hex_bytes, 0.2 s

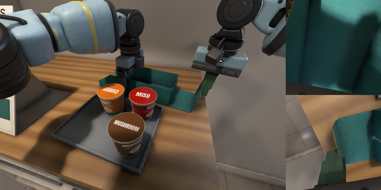R 187 226 309, -4 100 1, -91 -4 42, 0. L -42 267 414, 0 100 0, 42 0 91, 108. Base. Head 3 38. Camera 1159, 0 61 79, 100 0 0

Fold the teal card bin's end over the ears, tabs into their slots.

7FA8558A67AA8007FDFFF8008008008008008001C7800800800800800
